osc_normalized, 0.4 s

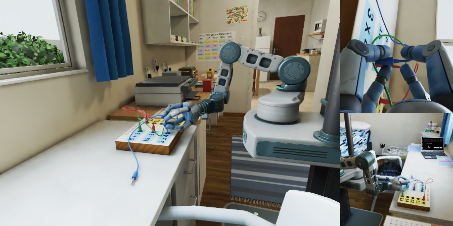R 490 51 854, 73 66 -16, 56 -45 70, 30, tips 0 -25 157, 23 0 157, 0 23 157, -24 0 157. Base. Camera 198 800 1140, 33 -90 -30, -94 -33 -5

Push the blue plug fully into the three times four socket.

[0.002, 0.009, -0.016, -0.223, 0.258, 0.008, 0.52, 0.000, 0.000, 0.000, 0.000, 0.000, 0.000, 0.000, 0.000, 0.000, 0.000, 0.000, 0.000, 0.000, 0.000, 0.000]
